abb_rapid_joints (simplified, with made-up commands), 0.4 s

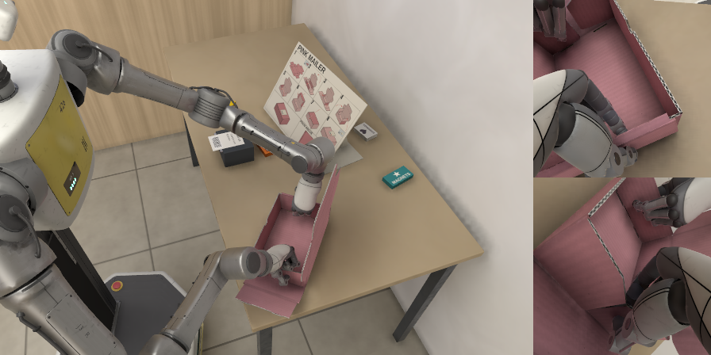R joints 28 34 -63 101 7 -48 7, 610 -90 835, 43 -22 -87, 46 89 1, 0, tips 18 42 122, 20 55 123, 7 50 67, -11 47 60. L joints 49 22 -47 66 68 -86 -66, 656 144 838, 2 34 -94, 30 90 33, 0, tips 16 -35 133, 19 -55 130, 7 -48 67, -11 -47 61. Torso joints 840. Base. Camera 519 -635 1884, 3 66 -75, 100 -4 0
T_ROB_R: MoveAbsJ [28.3,33.8,-62.6,101.3,6.8,-48.1,7.2], v10, fine, tool0;
T_ROB_R: g_MoveTo 0.0;
T_ROB_R: Set_thumb [18.2,41.9,122.2];
T_ROB_R: Set_index [20.0,55.1,122.5];
T_ROB_R: Set_middle [7.1,50.4,67.0];
T_ROB_R: Set_ring [-10.8,46.8,60.4];
T_ROB_L: MoveAbsJ [49.2,22.2,-47.0,65.9,68.2,-85.6,-66.2], v10, fine, tool0;
T_ROB_L: g_MoveTo 0.0;
T_ROB_L: Set_thumb [16.2,-35.5,132.6];
T_ROB_L: Set_index [18.8,-54.6,130.3];
T_ROB_L: Set_middle [7.4,-48.4,67.4];
T_ROB_L: Set_ring [-11.0,-47.0,60.7];
Set_torso [840.1];
Set_base [0.0,0.0,0.0];

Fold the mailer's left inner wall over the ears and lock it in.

T_ROB_R: MoveAbsJ [28.3,34.0,-62.4,101.7,7.0,-48.3,7.3], v10, fine, tool0;
T_ROB_R: Set_thumb [18.2,40.8,122.2];
T_ROB_R: Set_index [19.8,56.1,122.5];
T_ROB_R: Set_middle [7.1,50.4,68.0];
T_ROB_R: Set_ring [-10.8,46.9,60.5];
T_ROB_L: MoveAbsJ [49.2,22.1,-47.5,65.8,67.3,-85.5,-65.7], v10, fine, tool0;
T_ROB_L: Set_thumb [21.2,-73.6,111.6];
T_ROB_L: Set_index [23.2,-35.1,120.4];
T_ROB_L: Set_middle [7.3,-48.0,68.1];
T_ROB_L: Set_ring [-11.0,-46.9,60.8];
